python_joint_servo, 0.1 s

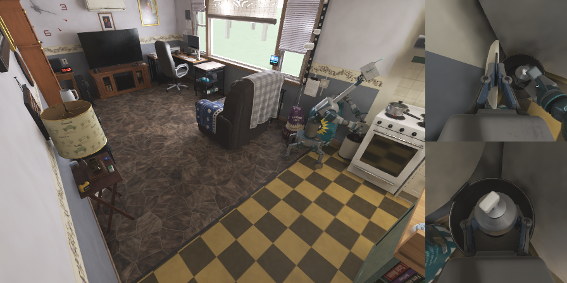R joints 100 -20 -115 47 -143 35 -108, 657 263 412, 58 41 -70, 57 -82 0, 60. L joints 139 61 -125 122 -143 64 -112, 647 322 611, 69 17 -70, -8 -94 -32, 5. Torso joints 23. Base. Camera -386 -2724 1993, -31 75 -59, 92 38 0
right.servo_j([1.737, -0.355, -2.014, 0.812, -2.499, 0.613, -1.889])
right.gripper.move(0.060)
left.servo_j([2.431, 1.059, -2.182, 2.126, -2.492, 1.111, -1.958])
left.gripper.move(0.005)
torso.move(0.023)
base.move(0.000, 0.000, 0.000)

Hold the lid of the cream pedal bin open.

right.servo_j([1.666, -0.398, -2.038, 0.680, -2.504, 0.543, -1.915])
right.gripper.move(0.051)
left.servo_j([2.429, 1.058, -2.183, 2.123, -2.491, 1.110, -1.958])
left.gripper.move(0.000)
